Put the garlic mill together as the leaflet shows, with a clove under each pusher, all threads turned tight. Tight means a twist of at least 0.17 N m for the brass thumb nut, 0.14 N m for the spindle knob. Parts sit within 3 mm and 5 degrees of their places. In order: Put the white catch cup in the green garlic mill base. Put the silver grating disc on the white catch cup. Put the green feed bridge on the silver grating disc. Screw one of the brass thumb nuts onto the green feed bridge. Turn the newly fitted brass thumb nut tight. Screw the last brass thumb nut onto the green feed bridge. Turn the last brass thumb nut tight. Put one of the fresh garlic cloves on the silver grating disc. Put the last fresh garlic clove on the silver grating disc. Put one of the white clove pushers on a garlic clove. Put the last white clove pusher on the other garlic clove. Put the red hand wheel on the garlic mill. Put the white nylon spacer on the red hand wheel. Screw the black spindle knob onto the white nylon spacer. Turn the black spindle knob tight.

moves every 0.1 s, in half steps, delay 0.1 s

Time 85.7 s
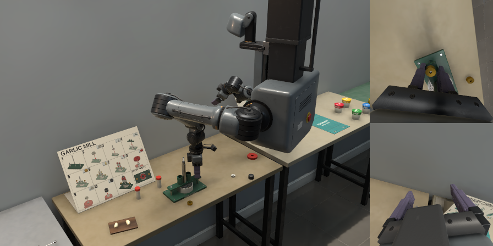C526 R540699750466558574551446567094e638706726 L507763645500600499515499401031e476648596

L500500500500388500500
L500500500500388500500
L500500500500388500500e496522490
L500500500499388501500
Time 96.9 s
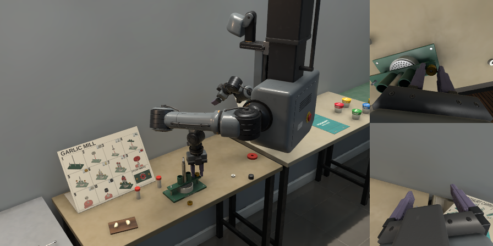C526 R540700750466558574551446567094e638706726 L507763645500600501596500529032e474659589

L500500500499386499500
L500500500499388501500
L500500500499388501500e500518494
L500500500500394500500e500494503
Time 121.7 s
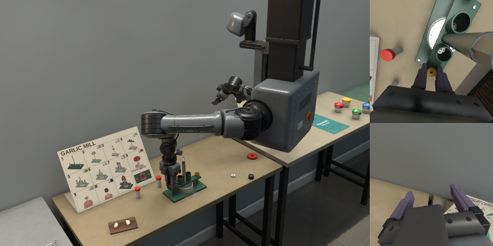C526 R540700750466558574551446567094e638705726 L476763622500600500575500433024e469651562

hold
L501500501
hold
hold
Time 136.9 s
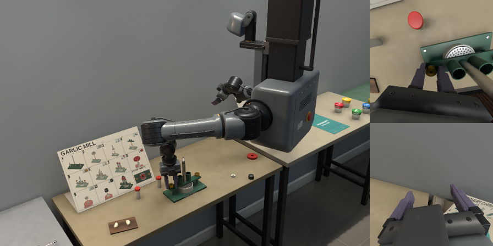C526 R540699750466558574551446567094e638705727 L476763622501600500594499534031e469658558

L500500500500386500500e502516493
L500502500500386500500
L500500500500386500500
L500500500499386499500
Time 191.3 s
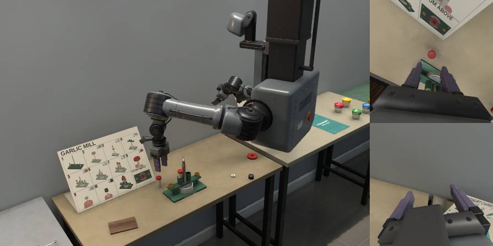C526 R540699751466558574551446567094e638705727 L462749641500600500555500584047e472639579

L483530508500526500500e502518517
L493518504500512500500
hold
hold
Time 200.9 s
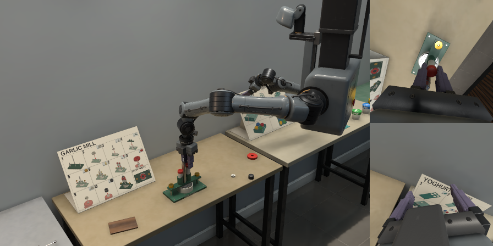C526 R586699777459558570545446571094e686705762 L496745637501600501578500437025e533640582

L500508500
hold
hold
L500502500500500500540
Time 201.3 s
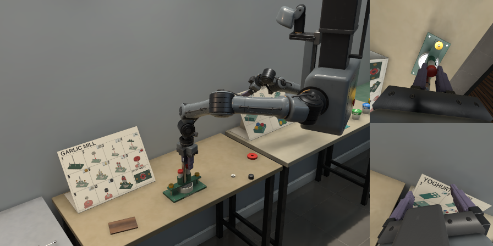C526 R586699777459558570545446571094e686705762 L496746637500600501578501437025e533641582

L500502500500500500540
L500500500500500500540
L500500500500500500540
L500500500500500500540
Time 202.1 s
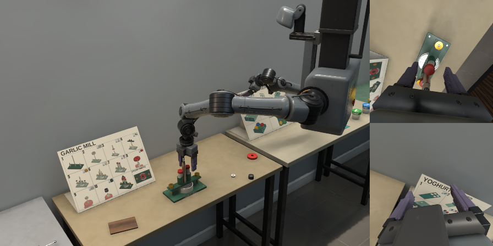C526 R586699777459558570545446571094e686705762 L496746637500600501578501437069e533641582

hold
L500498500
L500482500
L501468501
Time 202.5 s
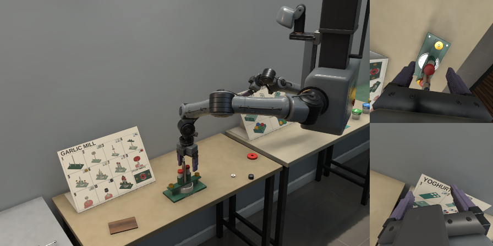C526 R586699777459558570545446571094e686705762 L496746637500600501578501437078e533641582

L509472508500502500500
L523486517500506500500
L545502535500508500500
L562514552500512500500
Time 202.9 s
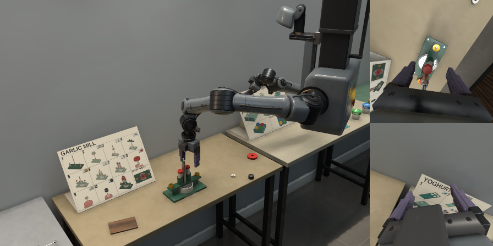C526 R586700777459558570545446571094e686705762 L500741640500600501576501435078e533638581

L579520564500516500500
L587522570499516499500
L589524573499518499500
L589524573500518500500
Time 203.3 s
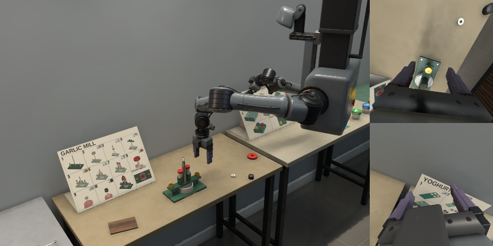C526 R586700777459558570545446571094e686705762 L517745654500600501568500427078e533640589

L592524573500518500500e505508568
L592524570500518500500
L591524572500518500500
L589524573501518499500
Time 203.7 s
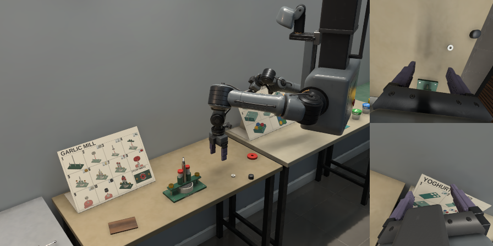C526 R586699777459558570545446571094e686705762 L538751670500600500557500418078e534643605

L591524574501516499500
L589524573500516500500
L591524572500518500500
L591522572500518500500
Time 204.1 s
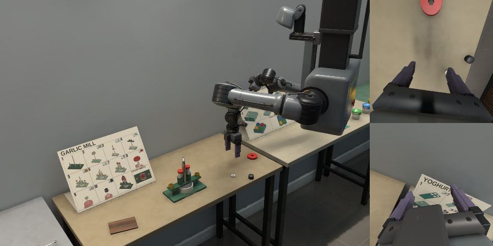C526 R586699777459558570545446571094e686705762 L561757688501600500544500410078e541649628

L591522572500518500500
L588524571500518500500
L579520564501516501500
L566518553501512501500
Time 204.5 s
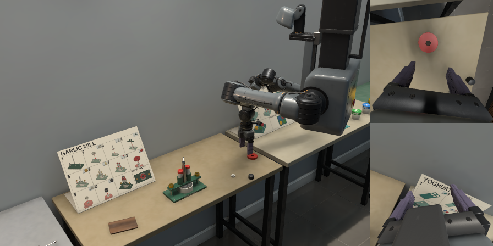C526 R586699777459558570545446571094e686705762 L578762702501600500533500406078e550654642

L545520535500508500500
L524522518
L509514508500502500500
L501506501
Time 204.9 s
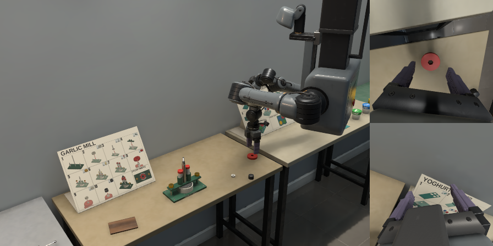C526 R586699777459558570545446571094e686705762 L587766709500600500528500404078e560658652

hold
hold
hold
L500514500
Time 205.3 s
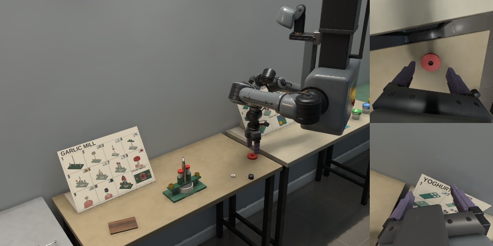C526 R586699777459558570545446571094e686705762 L586766709500600500528500404078e560658652

L499530501
L500540503
L498542504503500500500
L499534501e503534497
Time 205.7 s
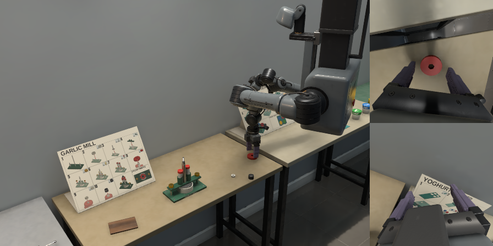C526 R586699777459558570545446571094e686705762 L586773710500600500528500404078e561662653

L499522499e499530493
L500512500e500518497
L500504500
hold
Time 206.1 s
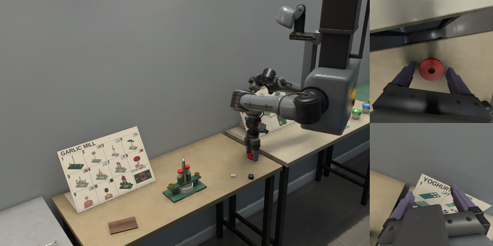C526 R586700777459558570545446571094e686705762 L586777710500600501528501404078e561668652

hold
L500500500500500500460
L500500500500500500460
L500500500500500500460
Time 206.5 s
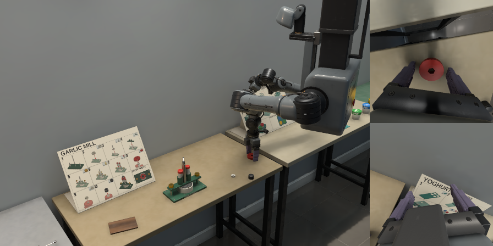C526 R586699777459558570545446571094e686705762 L586777710500600501528501404078e561668652

L500500500499500501460
L500500500499500501460
L500500500500500500490
L500498500500500500490
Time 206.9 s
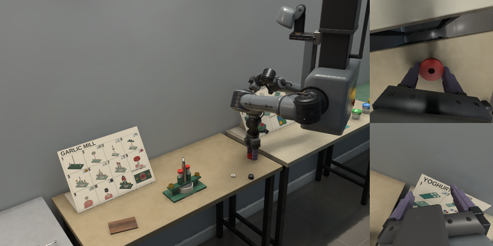C526 R586699777459558570545446571094e686705762 L586777710500600500528500404056e562668653

L499484499500500500490e491500490
L496468496500498500500e481498482
L481464485500490500500e470494473
L465468470500482500500e461484465
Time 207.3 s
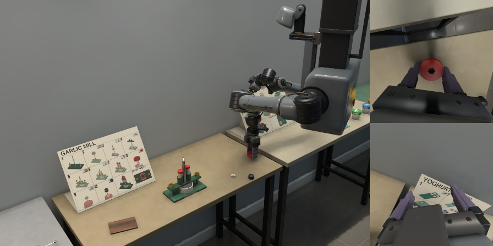C526 R586700777459558570545446571094e686705762 L585773709500600501529501404056e560667651

L445464453500474500500e446476446
L428456438499466499500e437470430
L420452429499462499500e439460423
L419452427500460500500e444462416
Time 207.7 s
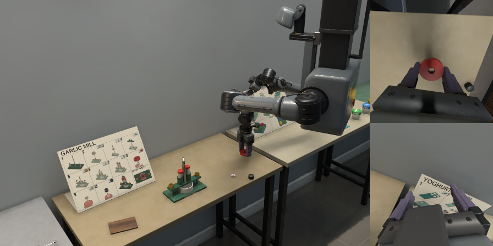C526 R586699777459558570545446571094e686706762 L572764697500600501550501413056e548663639

L419452427500460500500e450468411
L419452425499460499500e457468410
L419452427499460499500
L418452429499460501500
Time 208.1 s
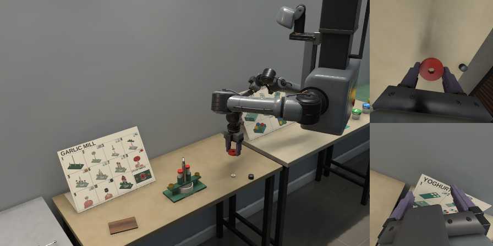C526 R586699777459558570545446571094e686706762 L554753681500600501574500433056e537654619

L418452426499460501500e481464413
L418452426500460500500e489448419
L418452426499460499500e496444423
L418450429499460499500e500460428
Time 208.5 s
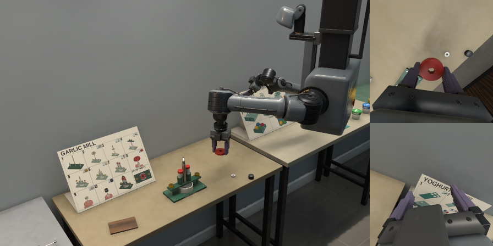C526 R586699777459558570545446571094e686705762 L536742665500600500591500459056e532646599

L419452427500460500500e503474425
L419452427499460501500e508464434
L419452427499460501500e511462447
L418450429500460500500e511472450
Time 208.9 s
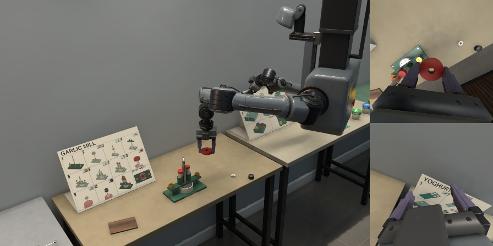C526 R586700777459558570545446571094e686706762 L518732648500600500599500489056e533637583

L418456426500464500500e510484454
L418464426499470501500e509490462
L430480437499482501500e506496476
L445496450
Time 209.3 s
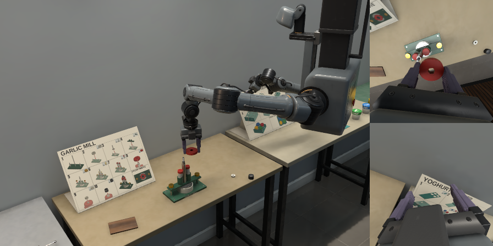C526 R586700777459558570545446571094e686705762 L499722632500600500599500514056e536633573

L464512468
L480522483500500500500
L492516494
L499508499
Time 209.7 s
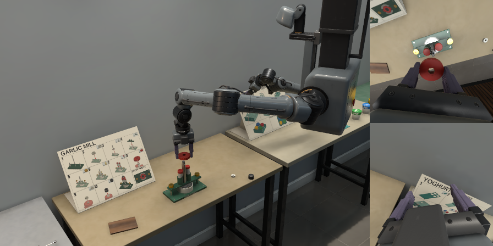C526 R586700777459558570545446571094e686705762 L492725626500600500599500515056e536634571

hold
hold
hold
hold
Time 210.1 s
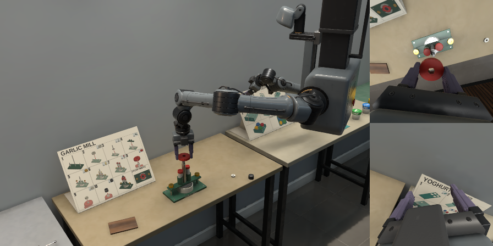C526 R586699777459558570545446571094e686705762 L492726626500600500599500515056e535635571

hold
L499502520
L495506537501500501500
L494514538
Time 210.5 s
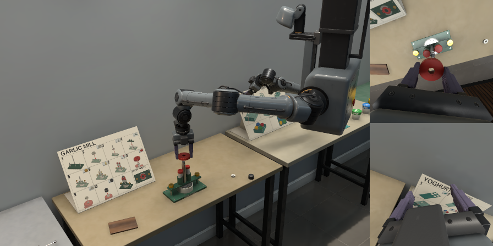C526 R586700777459558570545446571094e686705762 L492726629500600500599500515056e535635572

L496522525501498501500
L499534511
L500540503
L500534500
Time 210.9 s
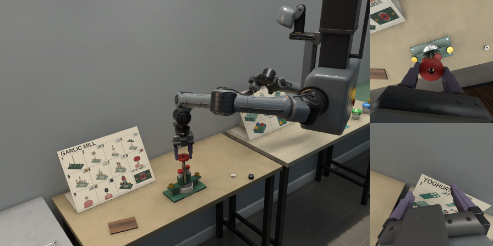C526 R586699777459558570545446571094e686705762 L492732633499600500599501516056e534638577

L500522500
L499510499
hold
L500500500
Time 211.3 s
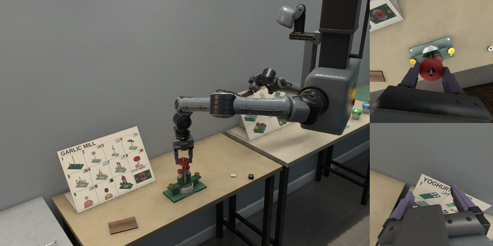C526 R586699777459558570545446571094e686705762 L491736633499600501599501516056e533640578

hold
hold
L500506500501502499500
L500512500
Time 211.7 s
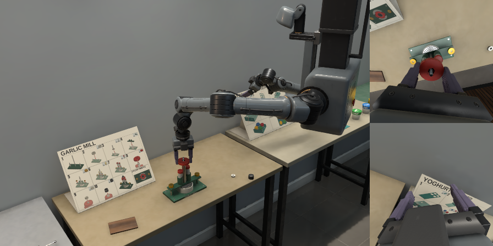C526 R586699777459558570545446571094e686705762 L491736633499600501599501516056e533640578

L501510499
L500504500
hold
hold
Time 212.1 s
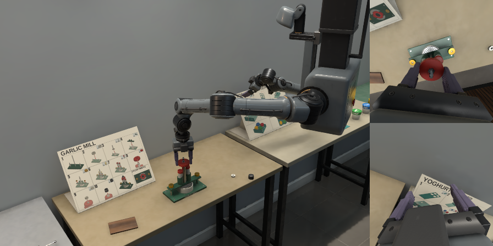C526 R586699777459558570545446571094e686705762 L491738633499600501599500515056e533641578

L500500500500500500514
hold
hold
hold
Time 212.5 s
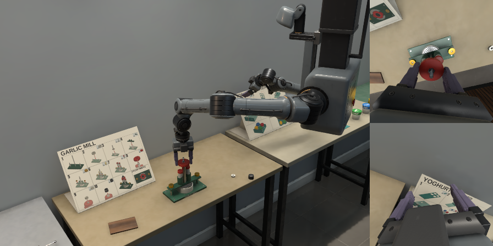C526 R586699777459558570545446571094e686705762 L491738633499600501599500515066e533641578

L500498500
L500480500
L501460499
L504446502
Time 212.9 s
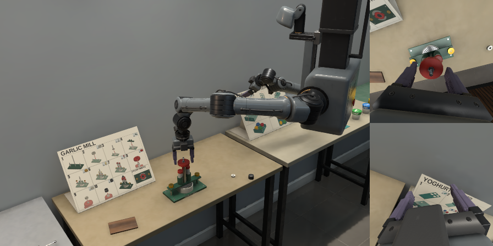C526 R586699777459558570545446571094e686705762 L492735633499600501599500515070e533640577

L511444506
L528458513
L548478521e506480492
L572494532
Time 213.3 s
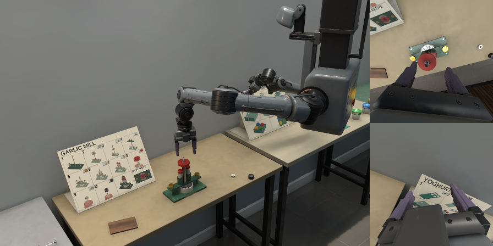C526 R586700777459558570545446571094e686705762 L498725636499600501599501516070e535634575

L588506542500504500500
L594524545500510500500
L594544545500518500500
L587562540499524499500
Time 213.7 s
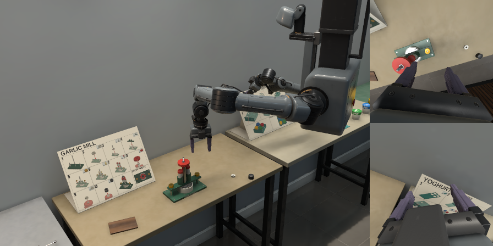C526 R586699777459558570545446571094e686705762 L515728644499600501599501510070e535635576

L580572536500528497500
L577576535501530499500
L577578535500532500500e493532555
L577578535500532500500
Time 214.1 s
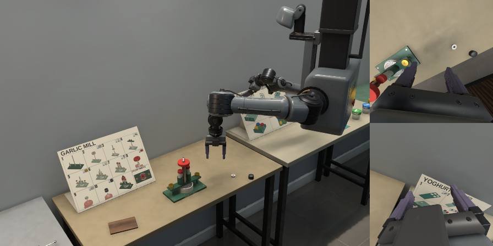C526 R586699777459558570545446571094e686705762 L533744653500600501599501488070e532642584

L576574537500530500500
L571570531500528500500
L562562528500524500500
L541550519500516500500
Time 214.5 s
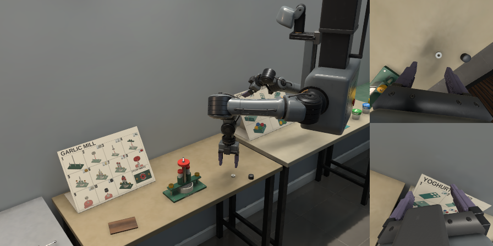C526 R586700777459558570545446571094e686705762 L549760660500600500594500466070e532651598

L522538513500510500500
L510522505
L503508500
hold
